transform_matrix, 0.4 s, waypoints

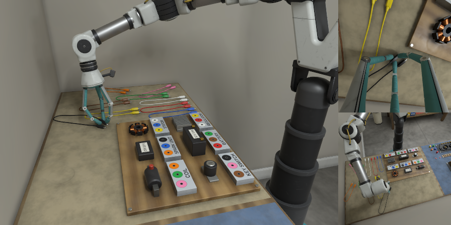R 538 -498 4, -8 13 -99, 48 88 8, 14, tips 0 -11 200, 15 8 198, -11 7 200. Base. Camera 785 384 474, -48 -76 -44, -85 53 0
matrix: -0.875 0.477 -0.080 0.538 0.465 0.876 0.129 -0.498 0.132 0.076 -0.988 0.004; gripper: 0.014; thumb: 0.000 -0.011 0.200; index: 0.015 0.008 0.198; middle: -0.011 0.007 0.200
base: 0.000 0.000 0.000

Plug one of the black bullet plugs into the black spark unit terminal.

matrix: -0.875 0.477 -0.080 0.540 0.465 0.876 0.126 -0.502 0.131 0.073 -0.989 0.027; gripper: 0.012; thumb: 0.000 -0.011 0.199; index: 0.016 0.008 0.200; middle: -0.009 0.004 0.200
